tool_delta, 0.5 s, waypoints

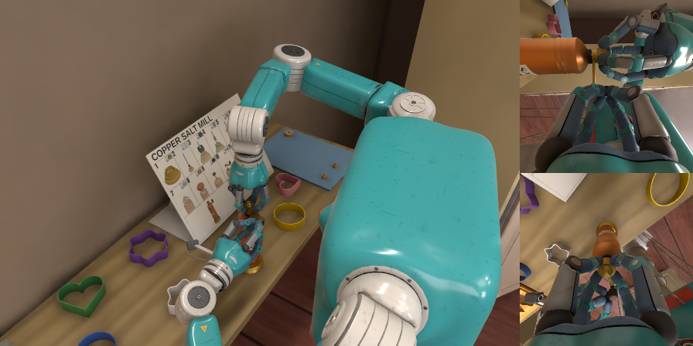R -16 673 745, 0 100 0, 88 0 -48, 19, tips 0 -15 123, 16 0 123, 0 17 123, -17 0 122. L -2 677 678, 51 -9 86, -64 -71 30, 6, tips 0 10 123, 10 0 124, 0 -10 123, -9 0 123. Base. Camera 1697, 1 62 79, 100 -1 0

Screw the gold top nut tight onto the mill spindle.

R502500499500500623485t500511494i484500492m500483491r516500492 L500500500500500500501i500500500m500500500r500500500 B500500500
